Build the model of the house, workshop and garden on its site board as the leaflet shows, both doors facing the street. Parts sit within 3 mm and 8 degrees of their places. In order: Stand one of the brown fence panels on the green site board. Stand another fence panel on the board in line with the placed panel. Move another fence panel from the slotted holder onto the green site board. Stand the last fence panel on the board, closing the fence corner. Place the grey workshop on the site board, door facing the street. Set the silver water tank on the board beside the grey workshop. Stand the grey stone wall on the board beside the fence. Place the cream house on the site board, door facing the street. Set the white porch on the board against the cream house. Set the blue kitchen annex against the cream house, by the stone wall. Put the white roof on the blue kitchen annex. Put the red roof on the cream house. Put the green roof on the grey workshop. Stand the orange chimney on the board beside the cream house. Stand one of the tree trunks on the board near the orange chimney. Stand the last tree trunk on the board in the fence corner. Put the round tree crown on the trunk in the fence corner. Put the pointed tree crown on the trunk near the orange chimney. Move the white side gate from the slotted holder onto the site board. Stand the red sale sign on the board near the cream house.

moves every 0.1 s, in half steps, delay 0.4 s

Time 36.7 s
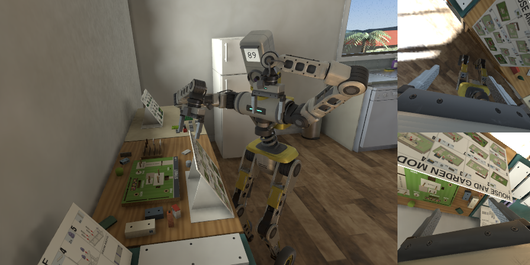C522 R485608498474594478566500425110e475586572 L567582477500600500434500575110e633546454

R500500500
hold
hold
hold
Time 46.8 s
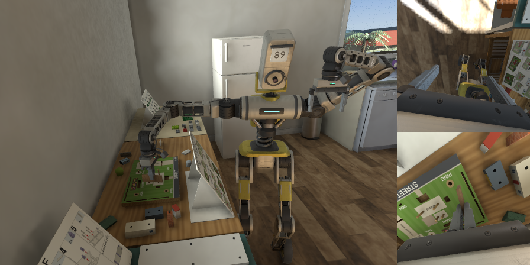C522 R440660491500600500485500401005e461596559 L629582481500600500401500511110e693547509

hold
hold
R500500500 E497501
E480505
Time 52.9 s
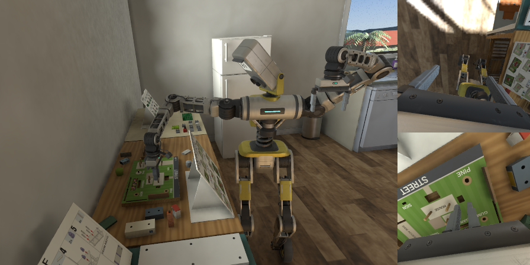C522 R440669509500600500485500401016e464589570 L631582482500600500400500508110e694547512

R482502595500536500500e531488551
R480502595500536500500
R480502595500536500500
R480504595500536500503
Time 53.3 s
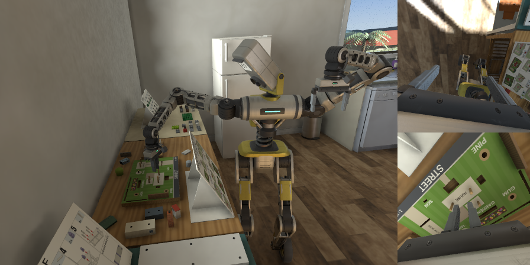C522 R436669530500600500458500409019e470583584 L631582482500600500400500508110e694547512

R480502595502536501500
R481502593502536501500e526500530
R482502595501536498500e526506530
R482502595500536500500e522508527
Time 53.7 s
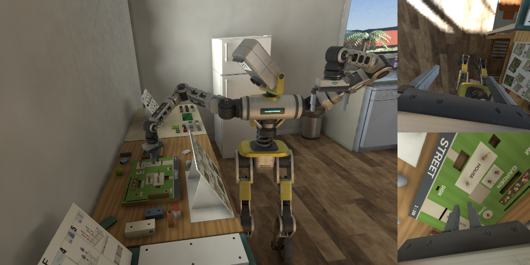C522 R432670551500600499435500424019e477580594 L631582482500600500400500508110e694546512

R480502595500536500500e518508521
R481504593500538500500e515512518
R480504595502536501500e512514515
R480504595502536501500e511516512
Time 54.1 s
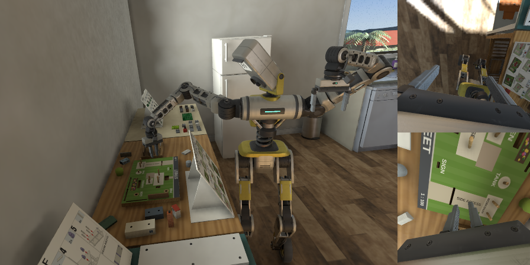C522 R428670571501600500417500445022e483580601 L631582482500600500400500508110e694547512

R481504593500536500500e503526510
R483508587500530500500
R486510578500520500500
R489512557502512501500
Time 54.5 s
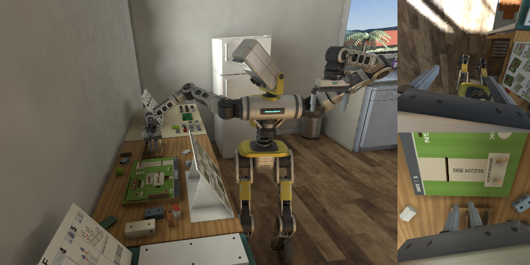C522 R424671592500600500405500469022e486583605 L631582482500600500400500508110e694547512

R493514533
R495512515
R498506506
R499502502500500500500
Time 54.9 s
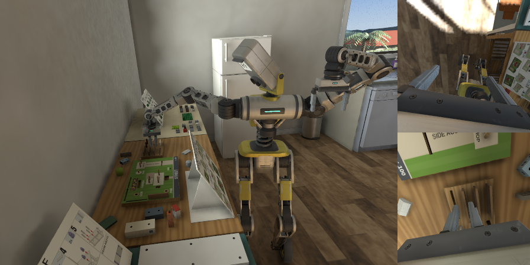C522 R420673610500600499401500489022e486589606 L631582482500600500400500508110e694547512

hold
R500500500
R500506500
R500518500500502500500
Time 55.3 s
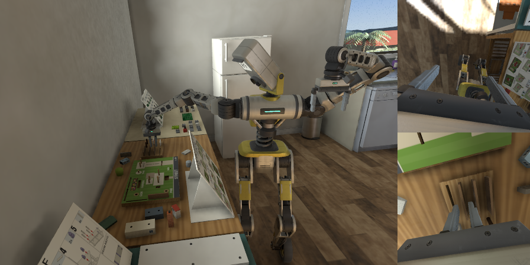C522 R419675613500600500400500490022e485592606 L631582482500600500400500508110e694547512

R500526500
R500528500
R500524500
R500518500
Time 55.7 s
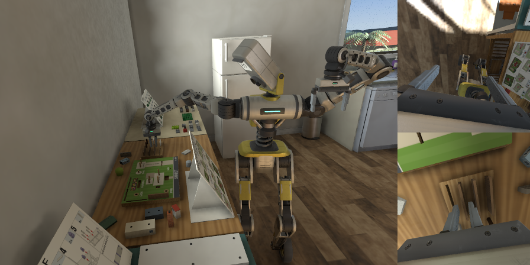C522 R419676613500600500400500490022e485592605 L631582482500600500400500508110e694547512

R500512500
R500508500
R500504500
hold
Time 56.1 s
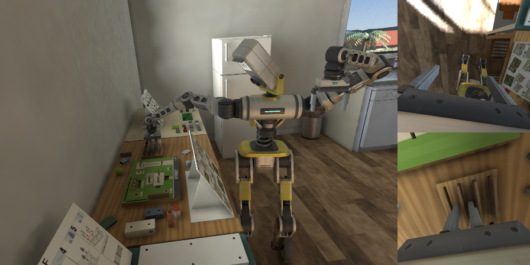C522 R419681613500600500400500491022e484596605 L631582482500600500400500508110e694547512

R500500500500500500478
hold
hold
hold
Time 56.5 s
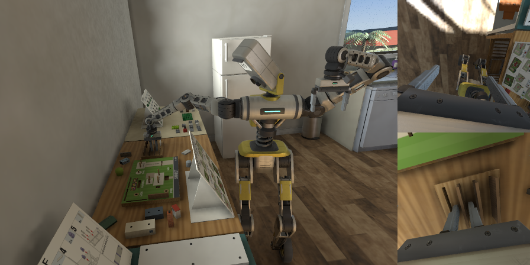C522 R419683613500600500400500491022e484597604 L631582482500600500400500508110e694547512

hold
hold
R500484500
R499466496500502500500
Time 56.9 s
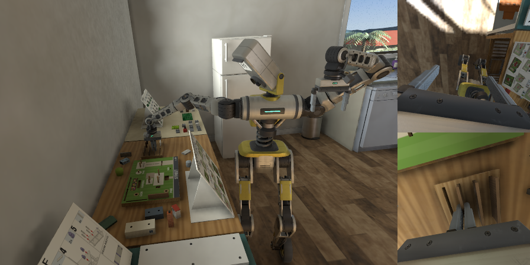C522 R419683613500600500400500491005e484597604 L631582482500600500400500508110e694547512

R499452472500506500500
R501448443500512500500
R501458418500522500500
R499472404500532500500
R498484396500538500500
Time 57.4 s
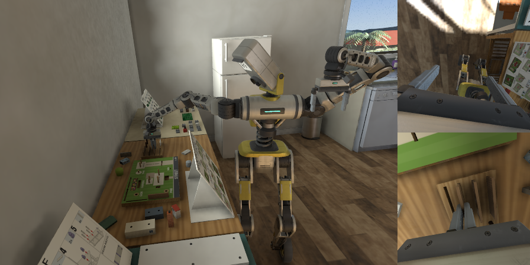C522 R419678612500600500400500492005e485595605 L631582482500600500400500508110e694547512

R498488396498540499500e477474469
R500490396498538499500e477482469
R499492398500538500500e474484464
R500494396500540500500e472486459
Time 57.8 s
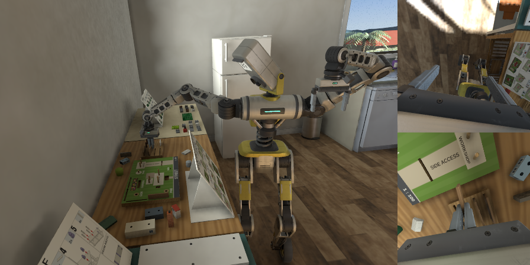C522 R419670594500600501401500511005e484583603 L631582482500600500400500508110e694547512

R500496396500540500500
R497498398500538500500
R497500398498538499500
R500500396498540499500
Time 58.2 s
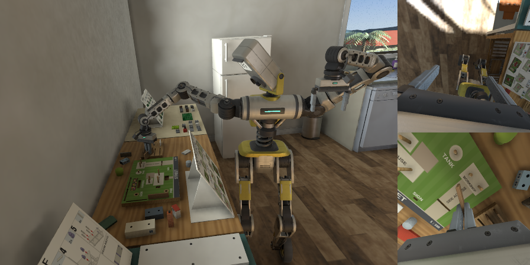C522 R419668572500600500408500539005e479578595 L631582482500600500400500508110e694546512

R500500396500540500500
R499502398500538500500e473524450
R497504398500538500500e476532452
R498504396499540502500
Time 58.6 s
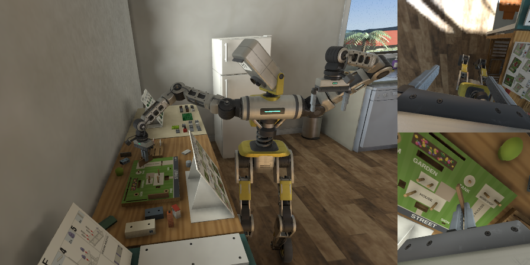C522 R419667549501600500423500564005e472577585 L631582482500600500400500508110e694547512

R500506396500540500500
R499508398500538500500
R499510398500538500500
R499514398499538502500
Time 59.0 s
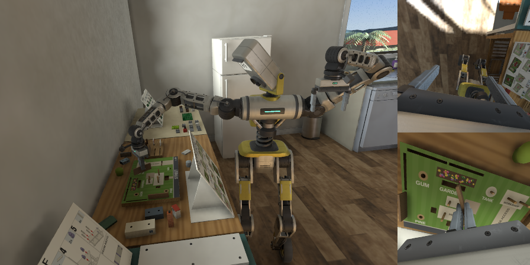C522 R418668526501600500445500583005e466582573 L631582482500600500400500508110e694547512

R499518400499536502500
R499522411500528500500
R498526427500520500500
R499526453499510502500
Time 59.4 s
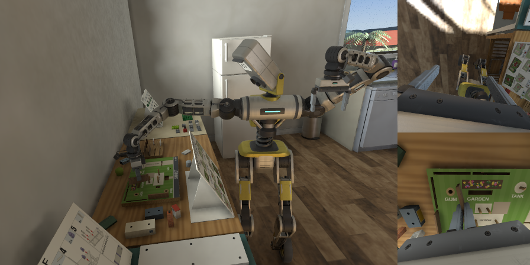C522 R418670504501600500471500596005e462592559 L631582482500600500400500508110e694547512

R500522477
R498512493
R498504499500500500500
hold
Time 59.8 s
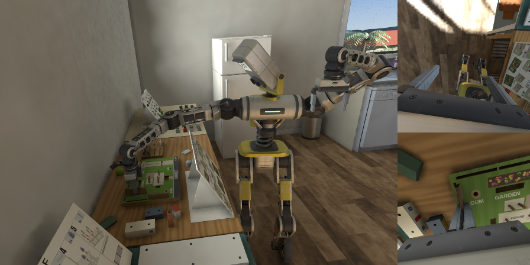C522 R418675486501600500490500600005e462605542 L631582482500600500400500508110e694547512

hold
R501508498
R503518499
R502520501
R499514502
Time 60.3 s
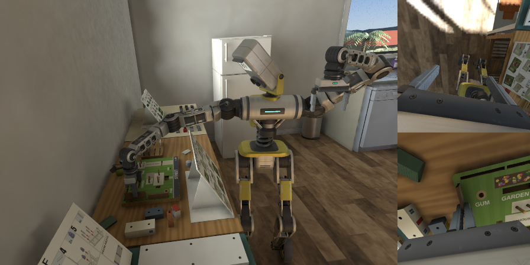C522 R418677484500600500491500600005e463607539 L631582482500600500400500508110e694547512

R498510499
R500510500
R500510500
R500508500
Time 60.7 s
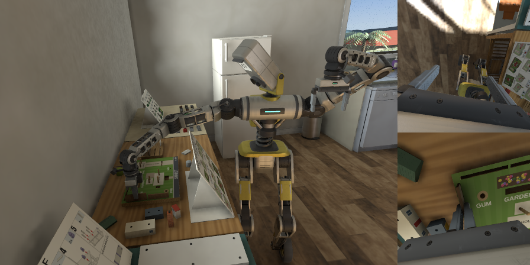C522 R418680484500600500491500600005e463608538 L631582482500600500400500508110e694547512

R500504500
hold
hold
R500500500500500500511
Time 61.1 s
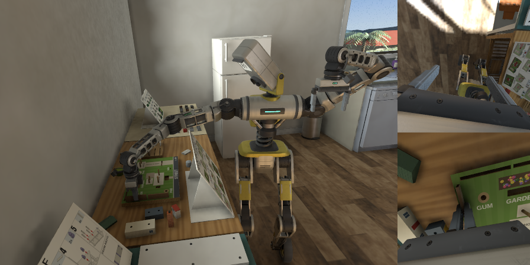C522 R418682484500600500491500600005e463609537 L631582482500600500400500508110e694547512

hold
hold
hold
R500492500
R500478500
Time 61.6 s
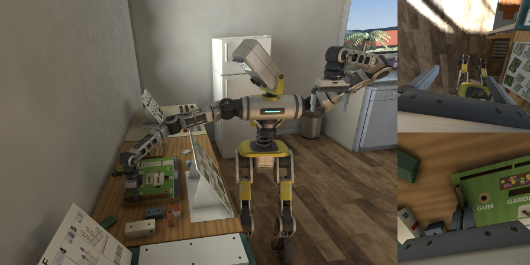C522 R418683484500600500491500600009e463609537 L631582482500600500400500508110e694547512

R500458506
R499442516500502500500
R496444543500510500500
R495464575500520500500
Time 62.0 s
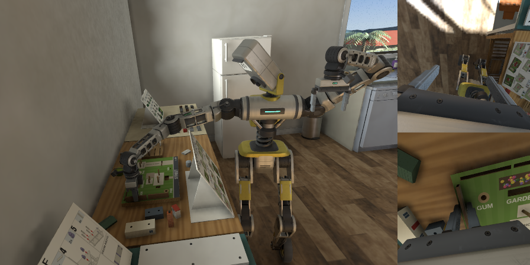C522 R418682484500600500491500600016e463609538 L631582482500600500400500508110e694547512

R495482595500530500500
R496492598500534500500
R496496596501536498500e508450564
R495498595501538498500e512456557
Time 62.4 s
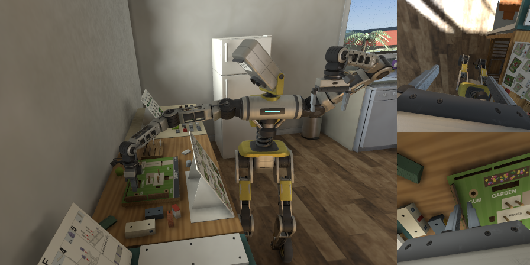C522 R418671491500600500496500600016e462603545 L631582482500600500400500508110e694547512

R495500595501538498503
R494502597501536498500
R495502595500536500503
R495502595500536500500
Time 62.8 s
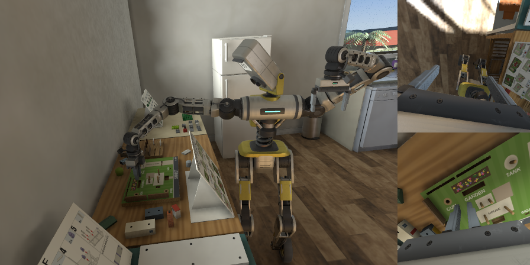C522 R417669512500600500522500598016e462590561 L631582482500600500400500508110e694547512

R494502597500536500500
R495502595500536500500e517484537
R495502595501536498500
R495502595501536498500
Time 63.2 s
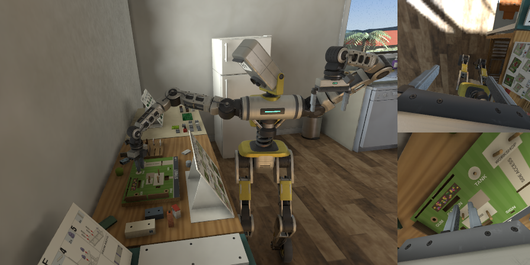C522 R415669533500600500548500588020e465581571 L631582482500600500400500508110e694547512

R495502595502536501500
R495502595502536501500
R495502595500536500500e513506530
R495502595500536500500e513510530
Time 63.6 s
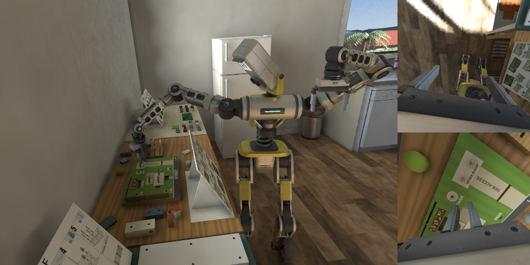C522 R414670554500600500570500571020e469577579 L631582482500600500400500508110e694547512

R495502595500536500500e512514527
R495502595500536500500
R495504595500536500500
R494506597502536501500
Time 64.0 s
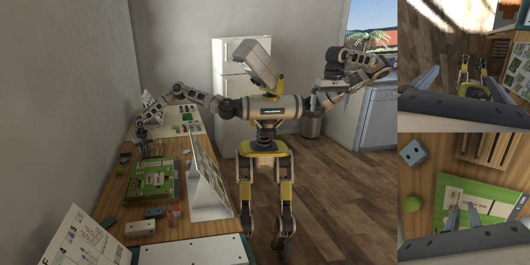C522 R413670575500600500587500549020e472576585 L631582482500600500400500508110e694547512

R495508589502530501500
R495510576500522500500
R497512558501512498500
R498514535e502538507
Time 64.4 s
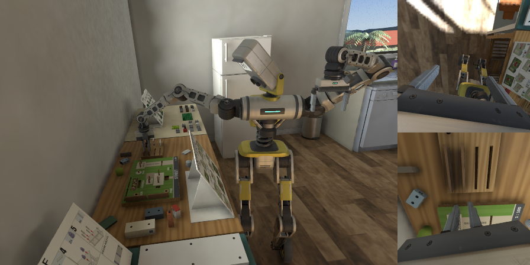C522 R412671596500600499597500524020e475580590 L631582482500600500400500508110e694547512

R499512516502502501500
hold
R499502502
hold
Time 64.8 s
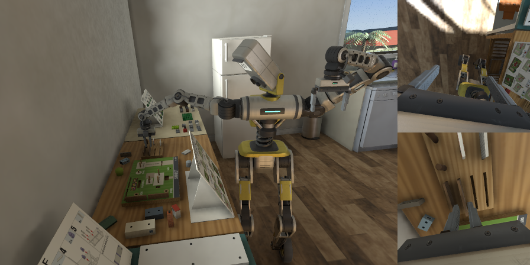C522 R411673611501600500600499510020e474589593 L631582482500600500400500508110e694547512

R500500500
R500506500
R500518500e504520506
R501526498e500528506
R500526500e500528500
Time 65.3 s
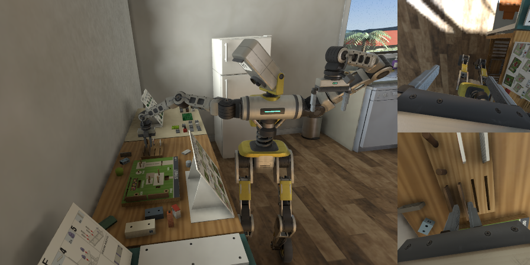C522 R411675612500600500600500509020e475592593 L631582482500600500400500508110e694547512

R500522500e502522501
R500518500e502518501
R500512500e501516503
R500508500
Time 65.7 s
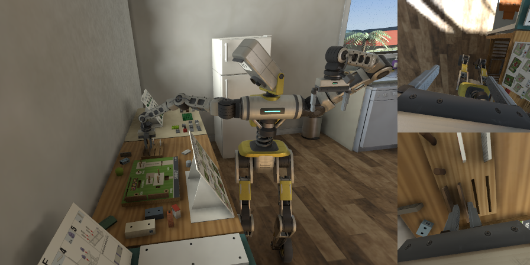C522 R411678612500600500600500509020e475595594 L631582482500600500400500508110e694547512

hold
hold
R500502500500500500480
hold
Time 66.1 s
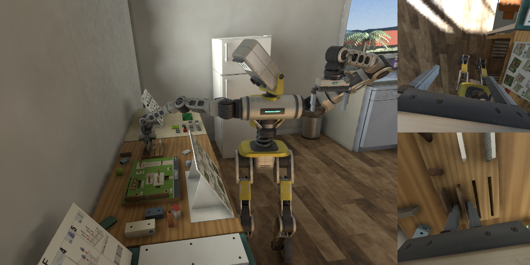C522 R411682612500600500600500509020e475600594 L631582482500600500400500508110e694547512

hold
hold
hold
hold
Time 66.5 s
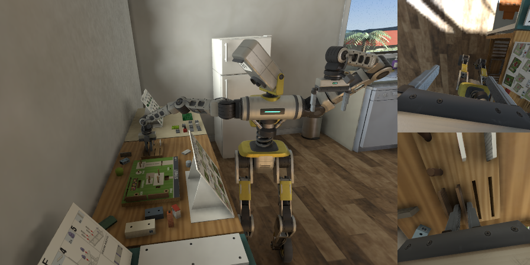C522 R411683612500600500600500509005e475601594 L631582482500600500400500508110e694547512

R498484499e506494506
R501468496e511480517
R508454482
R516448459
R522456429
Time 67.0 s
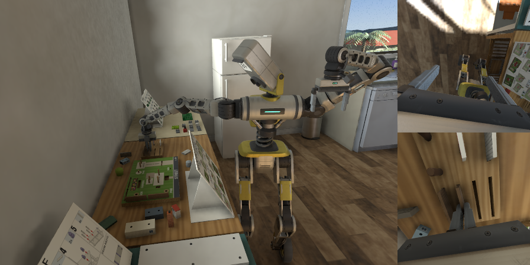C522 R411683612500600500600500509005e475601594 L631582482500600500400500508110e694547512

R523468409499500502500
R518480398
R515486395497500501500
R507492393e489476477
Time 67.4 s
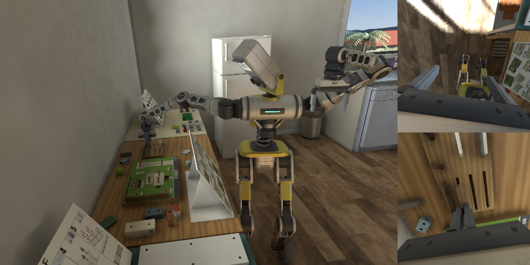C522 R413674608500600501600500509005e479591598 L631582482500600500400500508110e694547512

R501494394499500502500e481486470
R494498394e475494462
R490500395499500502500
R483500395
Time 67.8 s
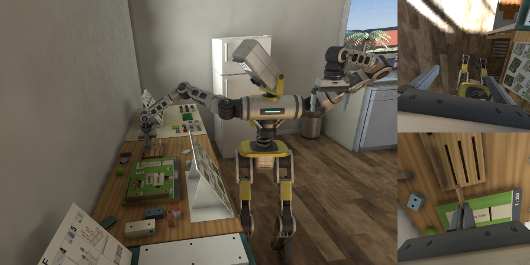C522 R417668587499600500600501509005e480578596 L631582482500600500400500508110e694547512

R476504397
R469508400499500502500
R464510403
R459514405499500504500
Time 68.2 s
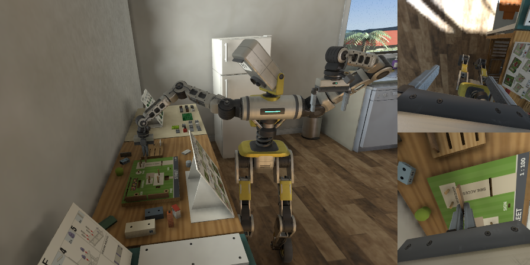C522 R416668564497600500600503509005e474576588 L631582482500600500400500508110e694547512

R457520411
R460526427
R466530446
R477526469
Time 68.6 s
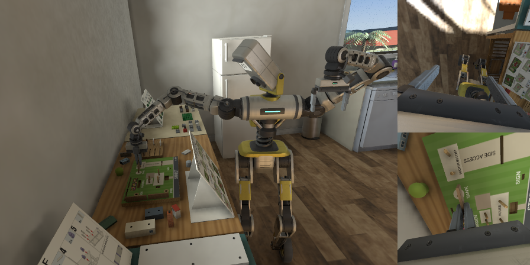C522 R409669542497600500600503509005e467582575 L631582482500600500400500508110e694547512

R488520485
R495512496
hold
R500500500
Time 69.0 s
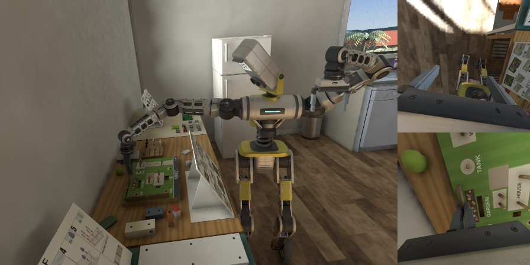C522 R401674526496600500600504509005e462593559 L631582482500600500400500508110e694547512

hold
R500500500
R500508500
R499516502
